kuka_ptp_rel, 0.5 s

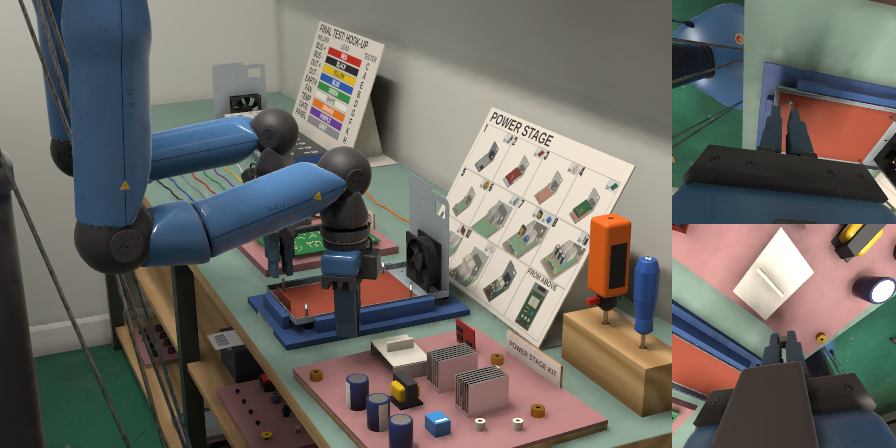R joints -7 -12 113 0 -101 42, 358 -182 71, 0 0 -100, -58 -81 0, 11. L joints -32 -8 111 0 -102 -58, 336 55 77, 0 0 -100, 100 0 0, 12. Torso joints 729. Base. Camera -138 -1462 704, 33 88 -33, 93 -36 -3

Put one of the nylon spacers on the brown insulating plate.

R: PTP_REL {A1 -20.73, A2 3.95, A3 -2.07, A4 -0.12, A5 -1.93, A6 64.36}
R: GRIP(6.9)
L: PTP_REL {A1 23.55, A2 -1.66, A3 1.74, A4 -0.16, A5 0.00, A6 -22.59}
L: GRIP(24.3)
